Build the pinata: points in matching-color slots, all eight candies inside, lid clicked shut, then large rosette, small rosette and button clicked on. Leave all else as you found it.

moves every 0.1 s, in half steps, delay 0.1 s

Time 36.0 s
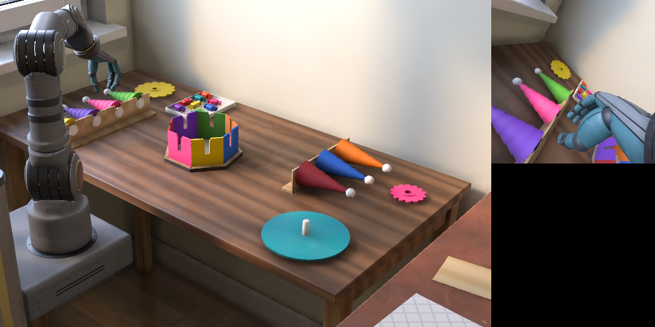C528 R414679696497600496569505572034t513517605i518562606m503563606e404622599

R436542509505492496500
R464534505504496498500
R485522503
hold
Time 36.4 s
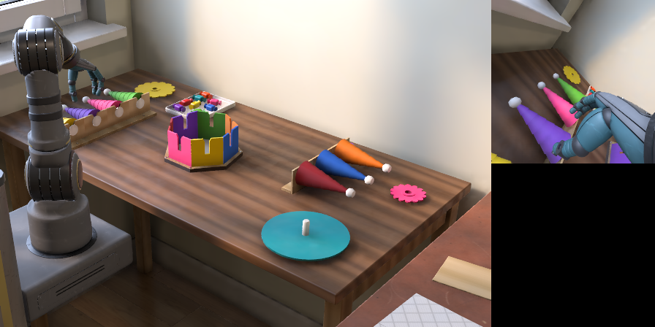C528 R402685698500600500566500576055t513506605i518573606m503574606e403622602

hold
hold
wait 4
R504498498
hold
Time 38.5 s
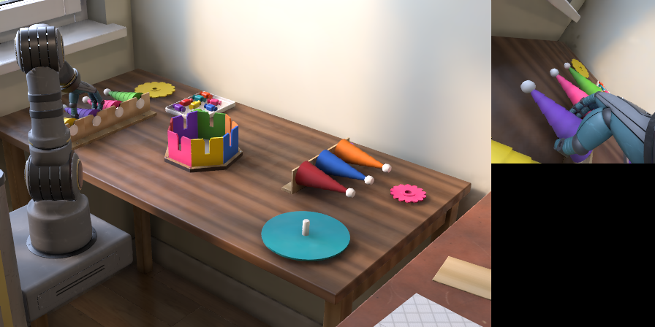C528 R402700698500600500565500576044t513511605i518569606m503566606e403623606

Rt500499500i500495500
Ri500494500
Ri500494500
Ri500493500
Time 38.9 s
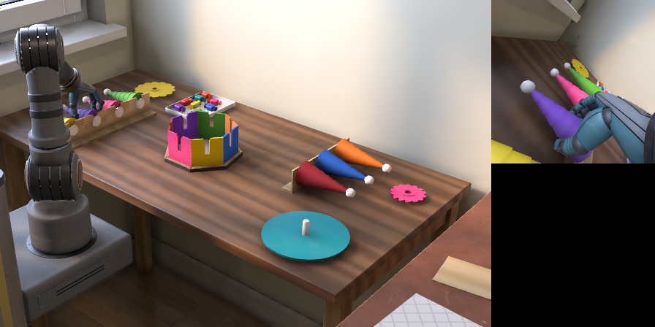C528 R402700698500600500565500576042t513511605i518563606m503566606e403623606

Rt500506499i500495499m500497499
Rt500511499i500493498m500496499
Rm500496499
Rt501511499i499492498m500496499
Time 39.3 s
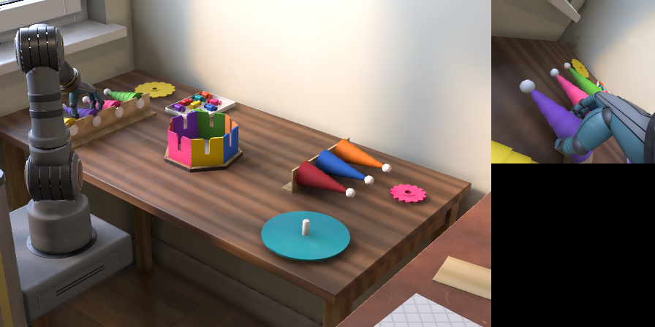C528 R402700698500600500565500576039t513512604i518561606m504565605e403623606

Rt501513498i499491498m500495499
Rt501514498i499490498
R501492498t501516498i499488498m500493499
R501478498t501516497i500488497
R501450498
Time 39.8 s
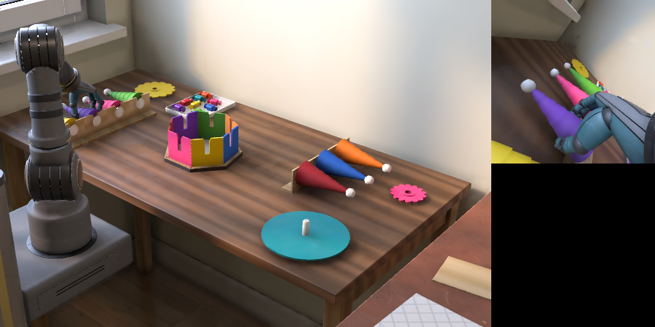C528 R402700698500600500565500576037t513513605i518561606m503564605e403623606

R501416498t500518496i499486496m500492498
R510394497499500502500t500520496i499485496
R524394498496502502500t501521496
R556416493494506505500
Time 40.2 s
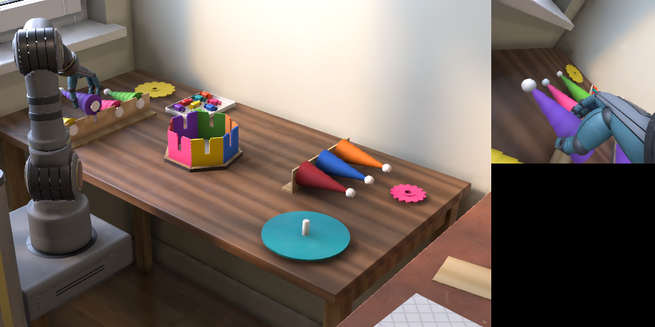C528 R402687698500600500565500576036t513513604i518560605m503563605e403622602

R595446487491510508500
R631474480488514509500
R655490478486516512500
R665496475486518512500
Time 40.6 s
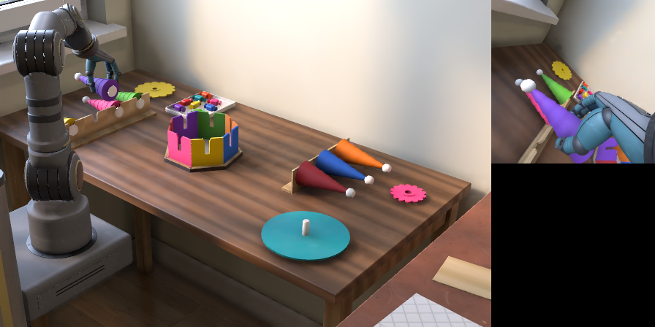C528 R414678696496600496569506573036t513513604i518559605m503563605e404622599

R671498475486518515500
R666500474487518513500
R661500474487518513500
R637506479490516510500
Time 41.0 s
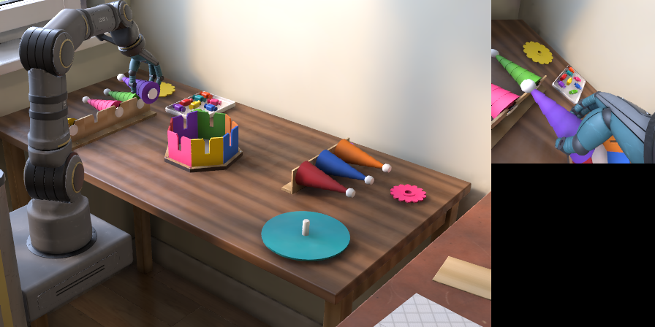C528 R441678692487599489574517565036t513513604i518559605m503563605e407623603

R605514485493512510500
R566518490
R535516494
R514510498500502500500
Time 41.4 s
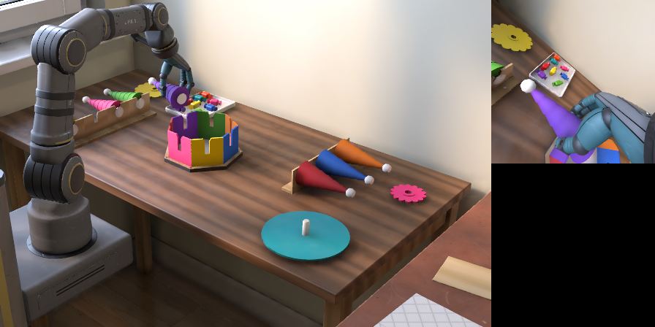C528 R459680689481597485578524558036t513513604i518559605m503563605e411624610

hold
hold
hold
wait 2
R501508498497502498500
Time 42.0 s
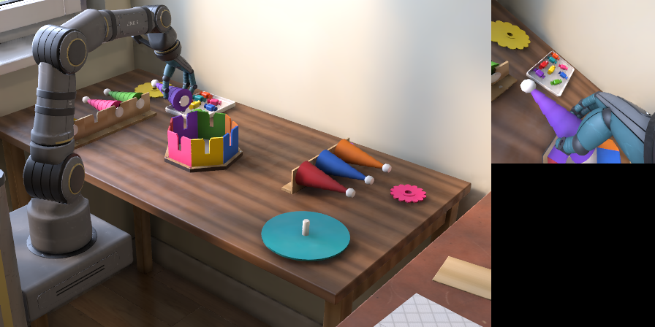C528 R461681689481597485578524557036t513513604i518559605m503563605e412624611

R501516498495504496500
R502524497495504496500
R506528495495504496500
R506530495
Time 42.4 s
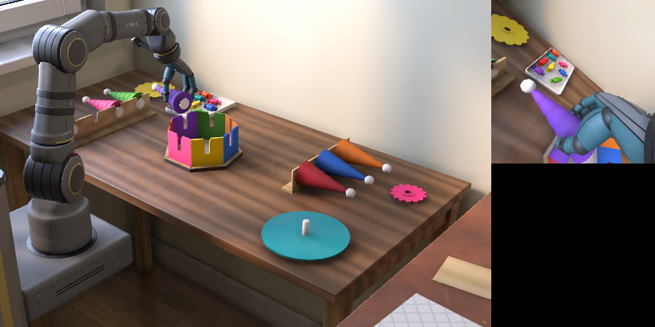C528 R461683688482597483580524555036t513513604i518559605m503563605e412624611

R505532496
R501534498
R501536498
R500544500
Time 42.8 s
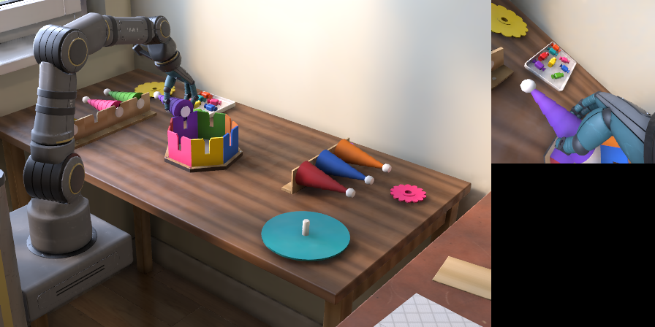C528 R462688688483597483580524554036t513513604i518559605m503563605e412625612

R500552500
R500550500
R500542500
hold
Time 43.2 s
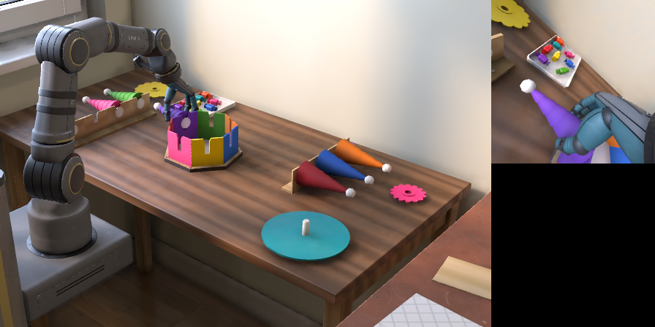C528 R462697688483597482580524554036t512513604i518559605m503563605e412625614

R503512500
hold
hold
Rt501521495i499487497
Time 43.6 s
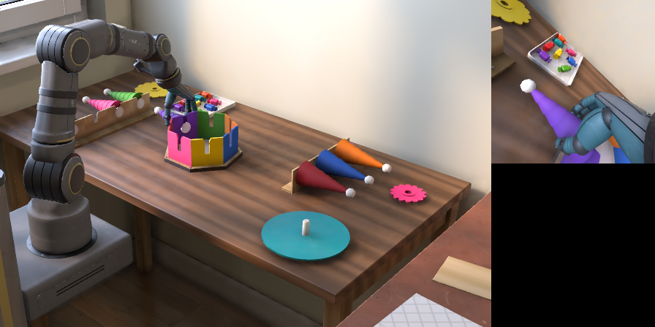C528 R462699688483597483580524554036t513513604i518559605m503563605e412625614

hold
Rt501511499i500493499m500496499
R500498500t500499500i500499500m500499500
Rt500499500i500501500m500501500
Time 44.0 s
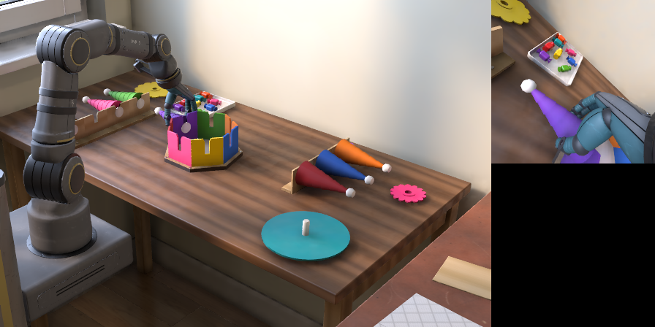C528 R462699688483597483580524554037t513513604i518560606m503564605e412625614

Rt500499500i500501500m500502500
Rt500499500i500502500m500502500
Rt500498500i500502500m500503500
Rt500492500i500511500m500508500
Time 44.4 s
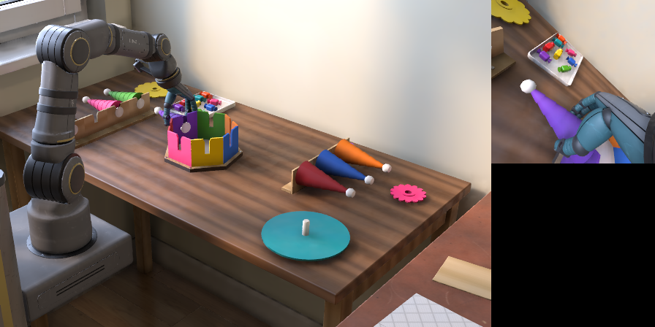C528 R462699688483597483580524554041t512510605i518562606m503566606e412625614

Rt500493500i500511500
R503496500t500497500
R505484504
R506464505
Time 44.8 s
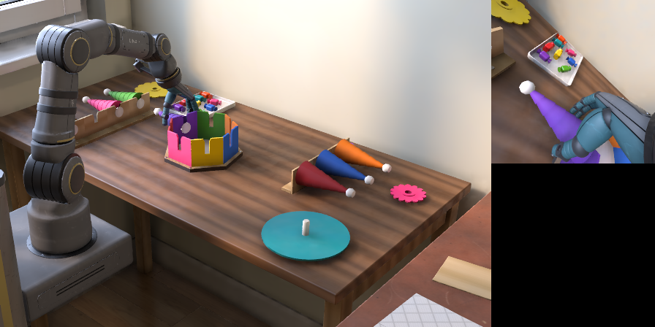C528 R462699688483597483580524554057t512504605i518573606m503573606e412625614

R507432508
R501406511501500498500
R481406528502496497500
R455426549506490495500
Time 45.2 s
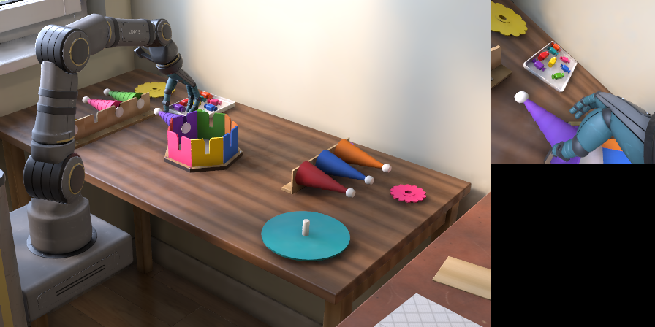C528 R463690689483597483580524554056t512505605i518573606m503574606e412625614

R423458577510484490500
R402482599514480488500
R385498614518478486500
R380506620518476486500
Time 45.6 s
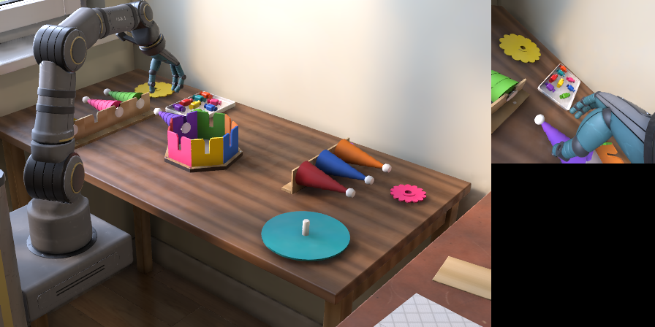C528 R451681702490599487577516562056t512505605i518573606m503574606e411625615

R381510616520476487500
R389514609519478489500
R413522584516482492500
R439530559512488494500
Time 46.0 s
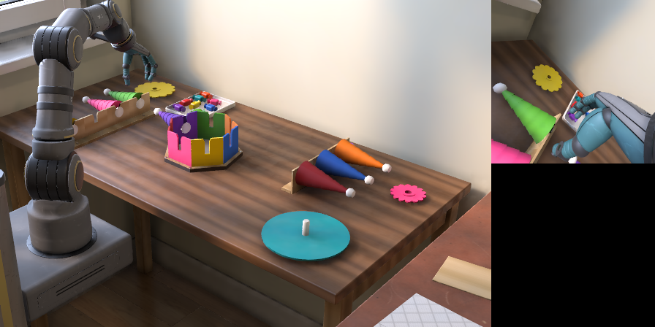C528 R432682721498600496569504573056t512505605i518573606m503574606e408628623

R471528531
R487520513
hold
hold
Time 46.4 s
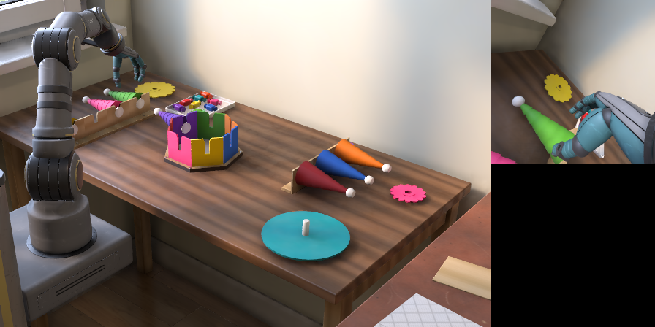C528 R426686727500600500566500575056t512505605i518573606m503574606e406630627

hold
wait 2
R503512500e493502502
R503526500e492502504
R501548498
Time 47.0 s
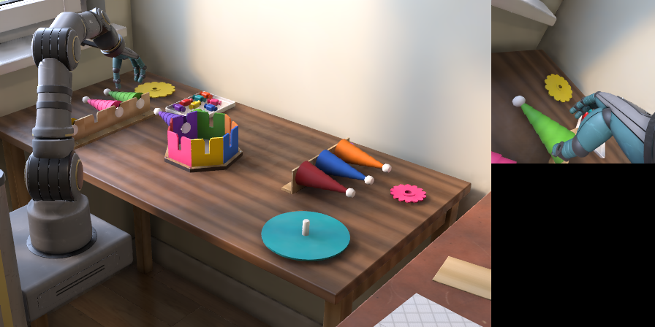C528 R426688727500600500566500575056t512505605i518573606m503574606e405630627

R502560497t500503500i500499500m500497500
R502560497t500505500i500497500m500495500
R501550498m500495500
R501532498t500504500i500497500m500495500
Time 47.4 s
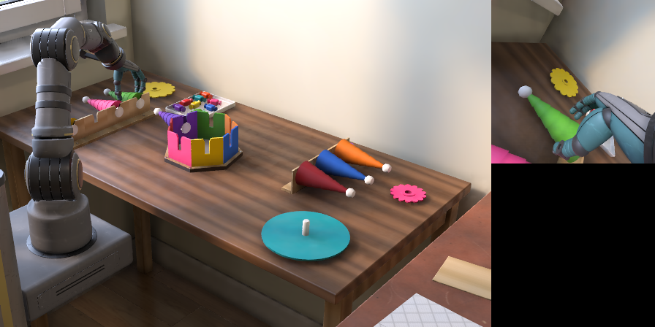C528 R426697727500600500566500575051t512508605i518572606m503570606e404631629

Rt500504500i500496500m500495500
Rt500504500m500495500
Rt500504500i500496500m500497500
Rt500499500i500495500m500500499
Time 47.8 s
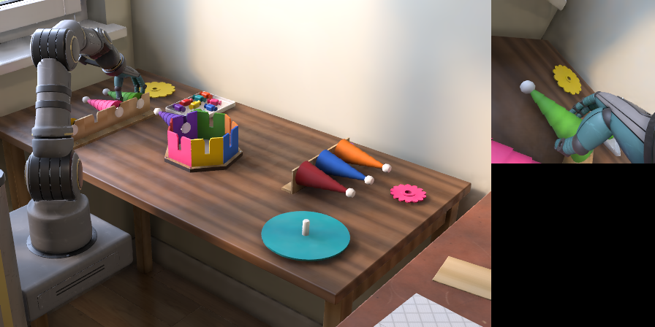C528 R426700727500600500566500575043t512512605i518568606m503566606e404631630

Ri500495500
Ri500494500
Ri500494500
Rt500501500i500498499
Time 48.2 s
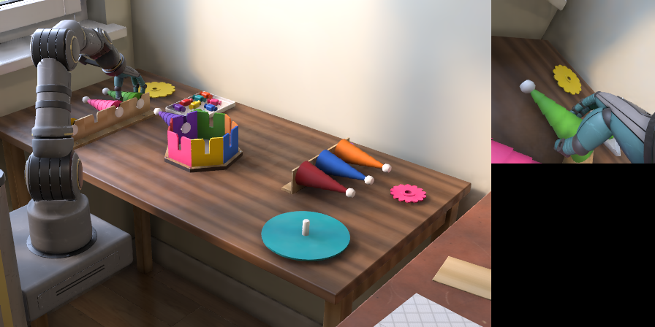C528 R426700727500600500566500575042t512510605i518562606m503567605e404631630

Rt501509499i500494498m500497500
Rt501517497i500489497m500495499
Rt501521496i499486497m500493499
hold
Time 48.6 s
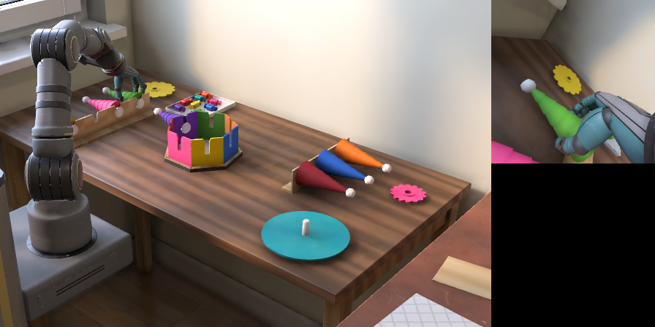C528 R426700727500600500566500575037t513514604i518561605m503565605e404631630

Rt501520496i499485496m500492498
R503490500
R503476500
R503450500m501493499
R501418498
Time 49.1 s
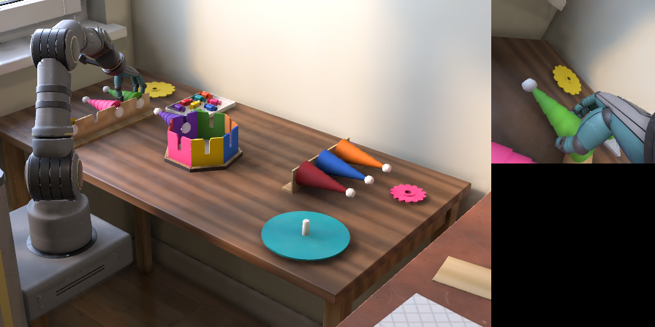C528 R426700727500600500566500575036t513514604i517560605m503564605e404631630

R508400496497502500500
R519396489497508500500
R544414476495522504500
R577444458495540506500
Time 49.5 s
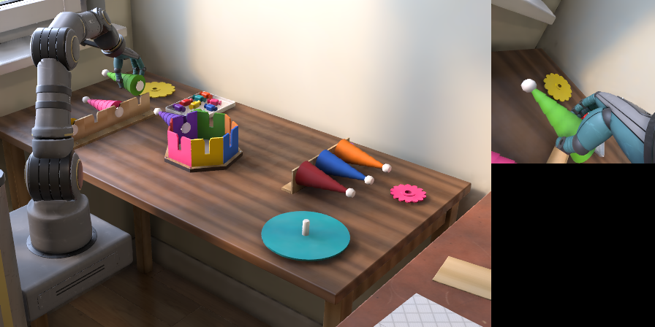C528 R427685726500600500567500574036t513514604i517560605m504564605e405630627

R611470444493556510500
R631488431491568511500
R640496426492572514500
R644498424492574514500
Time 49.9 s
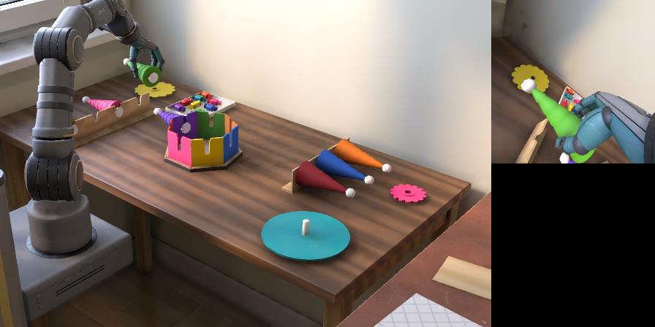C528 R439678720496600497581505558036t513514604i517560605m504564605e408630626

R645498422493576515500
R646498421495576516500
R641500421498574516500
R633502425499570514500
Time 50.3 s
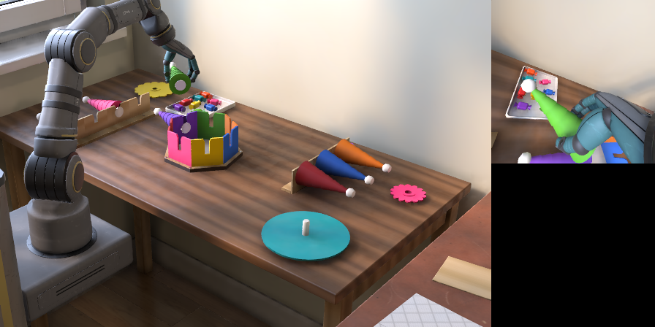C528 R462678708486599497597514520036t513514604i517560605m504564605e413632629

R613506438501558511500
R584514453501544508500
R552516472501526506500
R527516485
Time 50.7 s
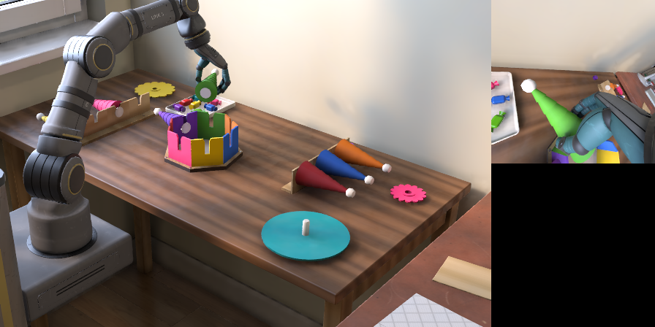C528 R484678695478597505595523480036t513514604i517560605m504564605e422636633

hold
hold
hold
hold
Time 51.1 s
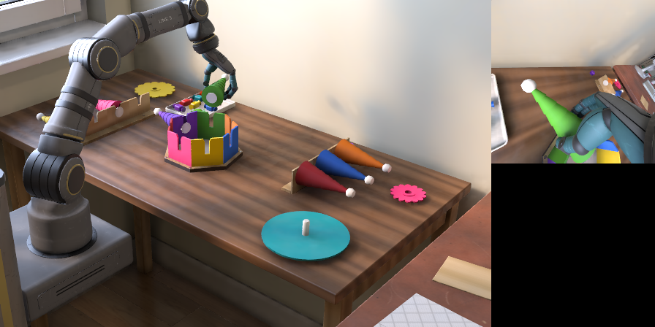C528 R487680694476597506594524475036t513514604i517560605m504564605e424637634

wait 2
R500510497497502500500
R499518494497504500500
R497528490496506502500
R497528490
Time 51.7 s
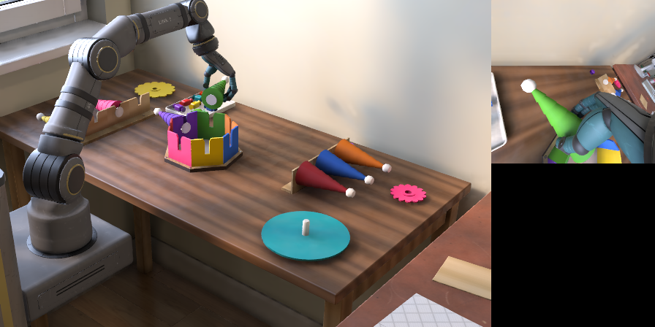C528 R487682693477597505593524473036t513514604i517560605m504564605e423638634

R497530490
R499532494
R500534497
R500536500
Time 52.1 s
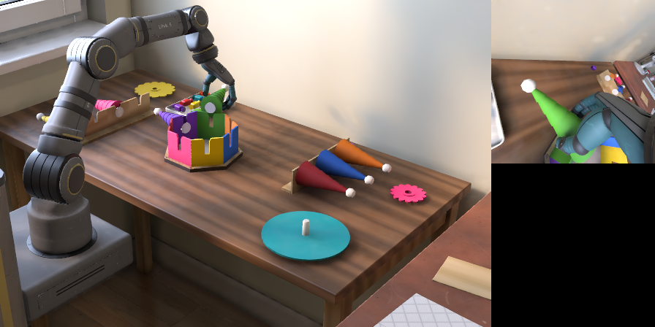C528 R486687692476597504593524472036t513514604i517560605m504564605e423637634

R500546500
R502552501
R501550498
R501540498
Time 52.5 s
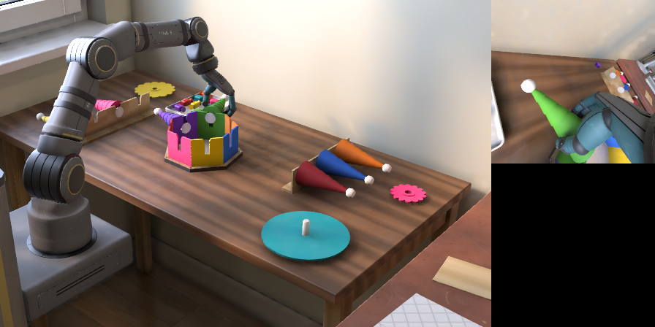C528 R486695692476597504593524472036t513514604i517560605m504564605e422637634

R501524498
hold
hold
hold
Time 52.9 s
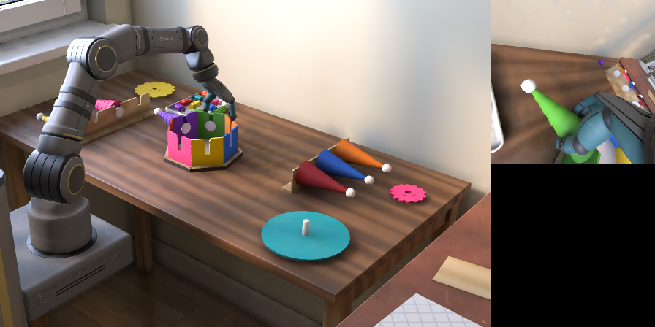C528 R486699692476597504593524472036t513514604i517560605m504564605e422638635

hold
Rt501510499i500493499m500497499
Rt500499500i500499500m500499500
Ri500501500m500501500
Rt500499500i500502500m500502500
Rt500499500i500502500m500503500
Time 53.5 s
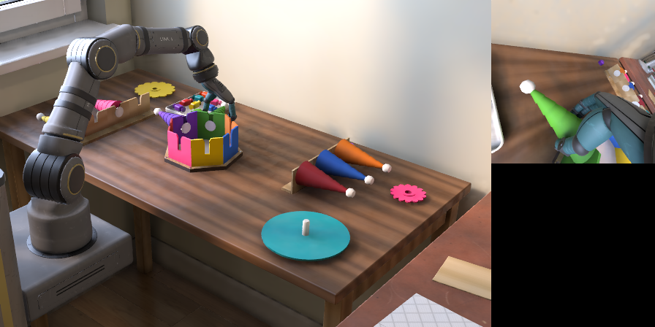C528 R486699692476597504593524472040t512511605i517561605m504565605e422638635

Rt500498500i500503500m500503500
Rt500493500i500510500m500508500
Rt500494500i500510500m500506500
R503492500t500496500
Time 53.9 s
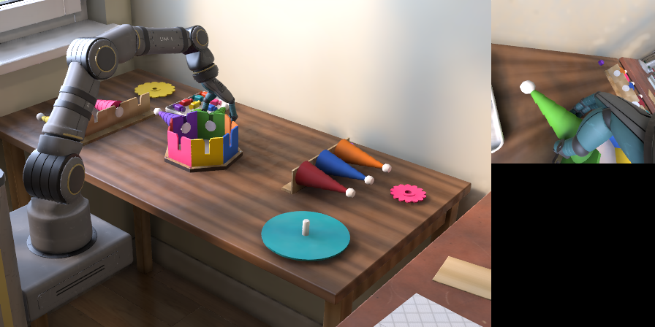C528 R486699692476597504593524472046t512509605i518566605m504569605e422638635

R506478499
R510456497
R512424497
R517404488498496499500
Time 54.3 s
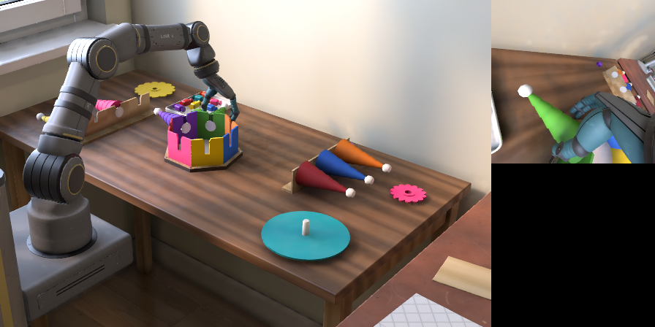C528 R487696692476597504593524472056t512505605i518573605m504573605e423638635

R529408469498486496500
R547430442499474494500
R569460410499460492500
R586484384500450490500
